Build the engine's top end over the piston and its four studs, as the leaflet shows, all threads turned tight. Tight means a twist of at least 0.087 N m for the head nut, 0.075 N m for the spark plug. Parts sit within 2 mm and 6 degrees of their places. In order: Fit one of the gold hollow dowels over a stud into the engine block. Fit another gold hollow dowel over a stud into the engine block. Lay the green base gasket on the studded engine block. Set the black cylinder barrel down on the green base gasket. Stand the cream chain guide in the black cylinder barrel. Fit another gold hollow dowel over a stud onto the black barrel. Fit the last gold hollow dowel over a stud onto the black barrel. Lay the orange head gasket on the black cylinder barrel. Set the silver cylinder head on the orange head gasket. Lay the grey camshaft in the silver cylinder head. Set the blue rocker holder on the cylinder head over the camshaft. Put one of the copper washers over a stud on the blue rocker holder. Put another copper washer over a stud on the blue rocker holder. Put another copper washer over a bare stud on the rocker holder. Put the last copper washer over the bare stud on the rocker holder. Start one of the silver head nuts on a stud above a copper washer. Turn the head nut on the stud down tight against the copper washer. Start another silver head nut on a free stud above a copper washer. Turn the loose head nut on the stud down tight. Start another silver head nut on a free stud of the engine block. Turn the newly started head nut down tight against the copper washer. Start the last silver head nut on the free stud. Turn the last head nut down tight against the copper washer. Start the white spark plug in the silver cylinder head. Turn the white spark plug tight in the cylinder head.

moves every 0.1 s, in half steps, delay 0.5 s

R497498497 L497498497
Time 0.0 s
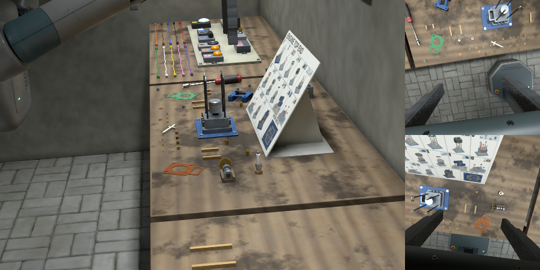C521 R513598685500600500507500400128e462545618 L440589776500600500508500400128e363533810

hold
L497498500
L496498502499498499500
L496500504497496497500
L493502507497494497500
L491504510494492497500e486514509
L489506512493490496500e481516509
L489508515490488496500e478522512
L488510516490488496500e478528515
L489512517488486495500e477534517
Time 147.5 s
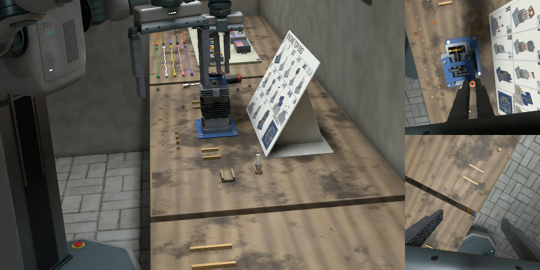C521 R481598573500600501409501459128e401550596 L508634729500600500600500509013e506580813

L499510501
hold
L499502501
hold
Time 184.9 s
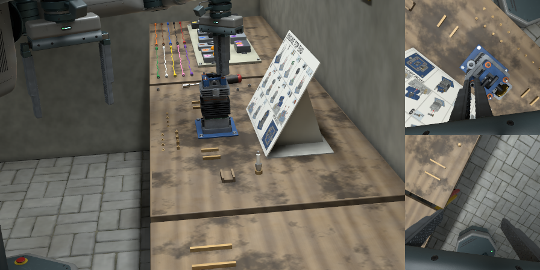C521 R434598550500600501409500458128e354550572 L507635729500600500427500568009e455583795

L497500500500650500500
L497500500500650500500
L497500500500650500500
L497500500500650500500
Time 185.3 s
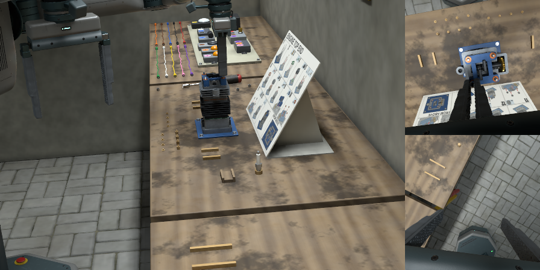C521 R434598550500600501409500458128e353549571 L507635729500600500504500600009e455582795

L497500500500648500500
L497500500500648500500
L497500500500648500500
L497500500500650500500
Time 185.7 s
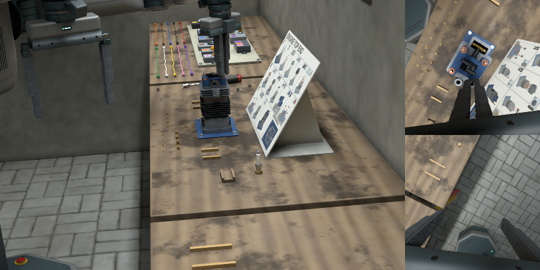C521 R434598550500600501409500458128e353549571 L508635729500600500578500562009e455582795

L497500500500650500500
L497500500500648500500e504496490
L497500500500648500500
L497500500500648500500
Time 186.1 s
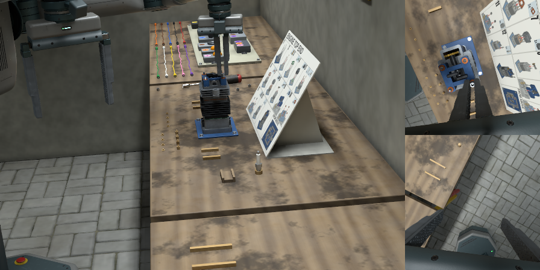C521 R434598550500600501409500458128e353549571 L508635729500600500600500492009e455583796

L497500500500650500500
L497500500500650500500
L497500500500642500500
L497500500500600500500
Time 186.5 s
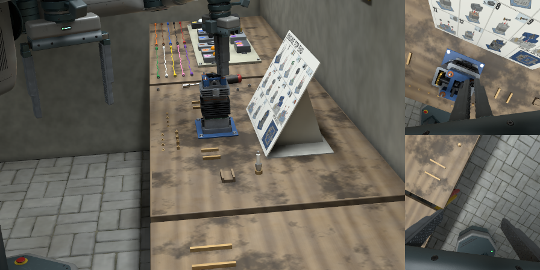C521 R434598550500600501409501458128e353549571 L508635729500600500550500413009e455583796

L499500501500554500500
hold
hold
hold
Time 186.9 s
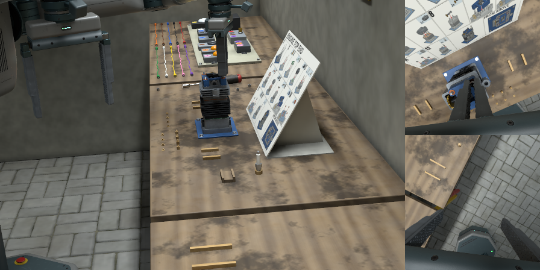C521 R434598550500600501409501458128e353550571 L508635729500600499467500406009e455583796

hold
L499500501501500499510
L499500501501500499508
hold
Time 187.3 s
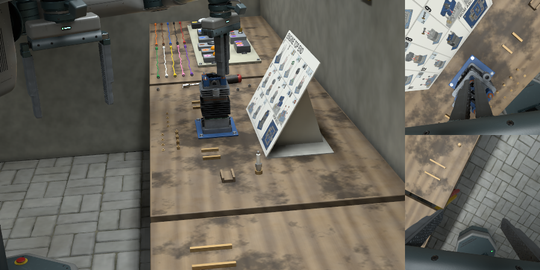C521 R434598550500600501409501458128e353550571 L508635729500600499437499422009e455583795

hold
L497494500500474500500
L497494500500430500500
L497494500500390500500
L497496500500366500500e502496491
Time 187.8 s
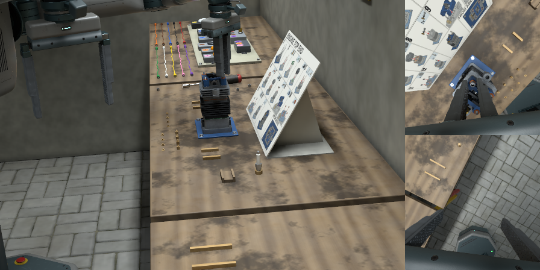C521 R434598550500600501409500458128e353550571 L508636729500600500437500422017e455583795

L497496500500358500500
L497496500500356500500
L497498500499356499500
L497498500499356499500
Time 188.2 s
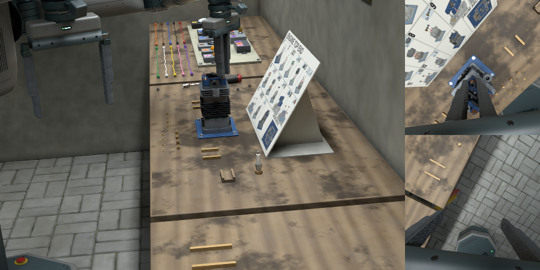C521 R434598550500600501409500458128e353550571 L508635729500600500443500418017e455583795

L497498500499356499500
L499498501500356500500
L497498503499356501500e501496496
L497498500500356500500
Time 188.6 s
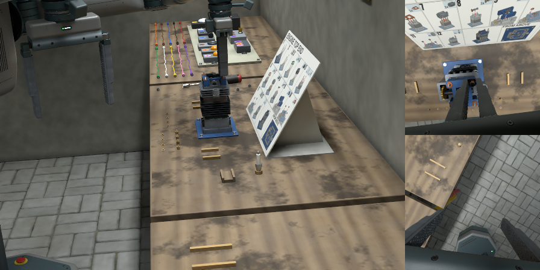C521 R434598550500600501409500458128e353550571 L508635729500600501514500401017e455582795

L497498500500356500500
L497498500500356500500
L497500500500356500500
L499498501500356500500
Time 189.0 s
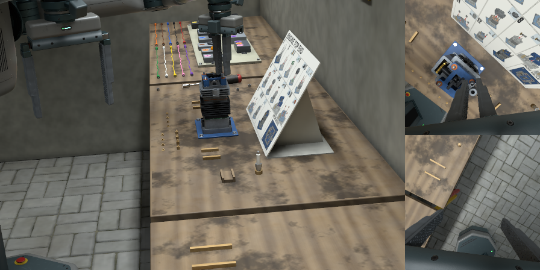C521 R434598550500600501409500458128e353550571 L508635729500600500588500452017e455583795

L497498500500356500500
L497498500500356500500
L497498500500356500500
L499498501501356499500e501498493
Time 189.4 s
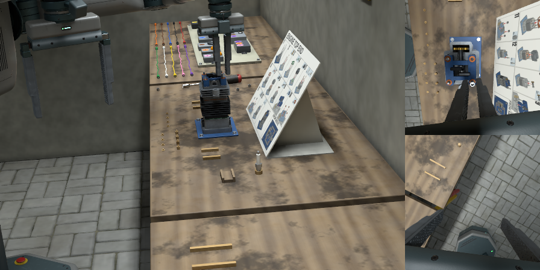C521 R434598550500600501409500458128e353549571 L508635729500600500595500533017e455582795

L499498501501356499500
L497498503500356500500
L497498500500356500500
L496500502500356500500
